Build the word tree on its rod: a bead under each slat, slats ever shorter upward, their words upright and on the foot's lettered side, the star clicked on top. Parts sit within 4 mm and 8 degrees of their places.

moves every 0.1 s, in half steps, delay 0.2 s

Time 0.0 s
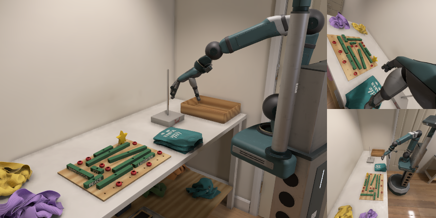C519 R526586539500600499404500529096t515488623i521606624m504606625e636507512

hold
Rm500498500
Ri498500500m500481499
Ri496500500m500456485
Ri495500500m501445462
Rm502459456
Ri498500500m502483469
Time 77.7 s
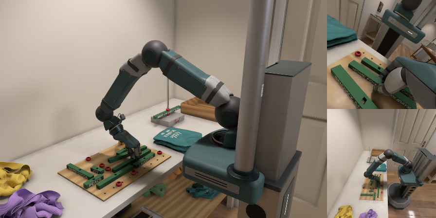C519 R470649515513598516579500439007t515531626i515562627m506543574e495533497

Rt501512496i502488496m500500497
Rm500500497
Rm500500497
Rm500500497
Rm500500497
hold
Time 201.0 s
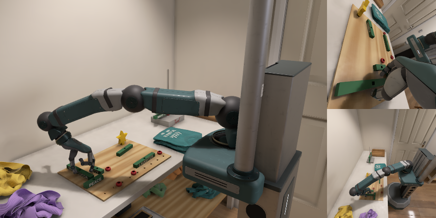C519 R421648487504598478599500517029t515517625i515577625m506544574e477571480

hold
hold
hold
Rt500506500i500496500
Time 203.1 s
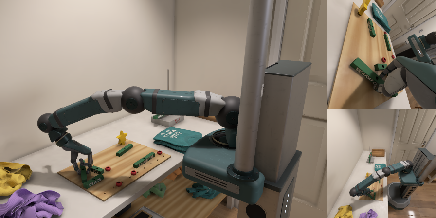C519 R421649487504598478599500517007t515532624i516563624m506544568e477571480

R500478500
R502468502498498502500i501492498m500500497
R504466503495494505500
R508470503487484510500
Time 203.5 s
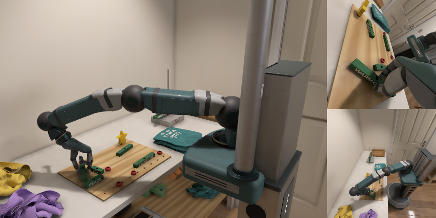C519 R421645487503597478599501517007t515532624i516563624m507544565e477568480

R511474506478470517500t500508498m500501499
R513478506469454524500
R511480506466444530500
R507482505466438532500
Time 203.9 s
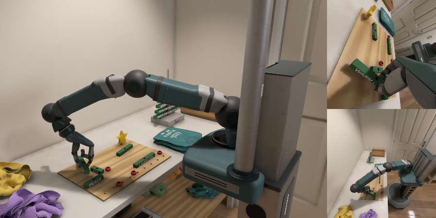C519 R423640487498593464592516535007t515532624i516563625m507545563e481552481

R504486503469434532500
R500490502473430533500
R496490499477428533500
R494492499482428532500
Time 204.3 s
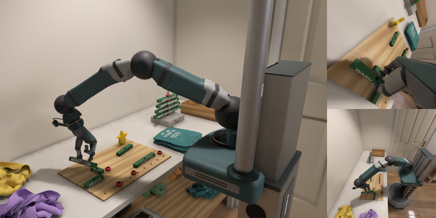C519 R424636487500582443560546565007t515532624i516563625m507545563e487538483

R492494497486428530500
R492494497490426531500
R492496497494426531500
R492496497498426530500
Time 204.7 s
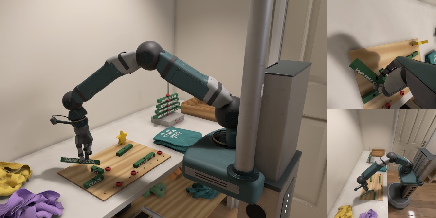C519 R423635487515577437508562578007t515532624i516563625m507545563e492531483

R493498495502424531500
R493500493506424529500
R493500493510426530500
R493500493514428530500
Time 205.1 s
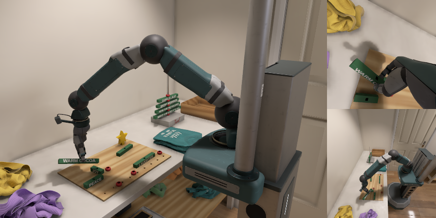C519 R422635486529582450454558568007t515532624i516563625m507545563e495526482

R495502493518428531500
R497504494522428531500
R499506492526430532500
R501508492528434532500
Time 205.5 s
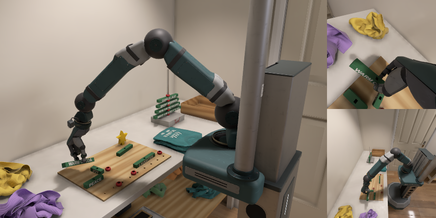C519 R420636486530593477415536538007t515532624i516563625m507545563e499521479

R503512492532436534500
R505520493536440535500
R507530495534448533500
R504536497525464524500
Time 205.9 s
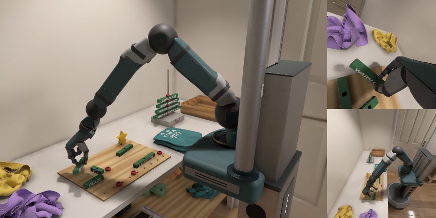C519 R420639486509599510400510499007t515532624i516563625m507545563e502518477

R502536498513484512500
R500534498
R500530500
R500522500502496500500
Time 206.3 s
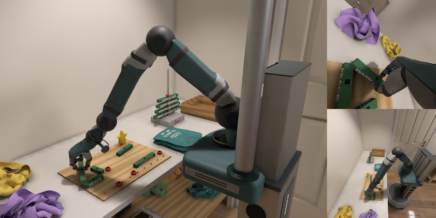C519 R420646486496597522401500483007t515532624i516563625m507545563e499521477

R502512498508490501500
R503508496514484504500
R503506496518478504500
R503504496518478504500
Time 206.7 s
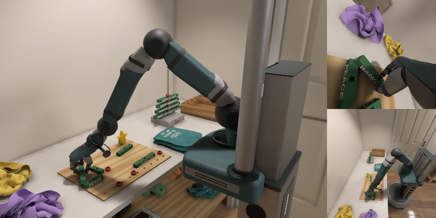C519 R420648486493596527403499477007t514532624i516563624m507545563e498522477

R502504498516480504500
R502504498512486504500
hold
hold
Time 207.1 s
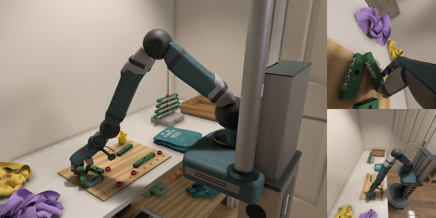C519 R420648486486593535407500464007t515532624i516563624m507545563e498522476

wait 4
Rt502508498
hold
hold
R500500500
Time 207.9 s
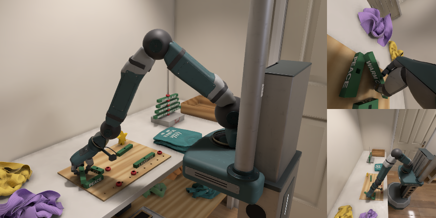C519 R420649485485592536407500463007t515532624i516563624m507545563e498522476

hold
hold
hold
R500500500
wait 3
Rt500506499i500495499
Rt500502500i500498500
Rt500499500i500501500
Rt500496500i500503500
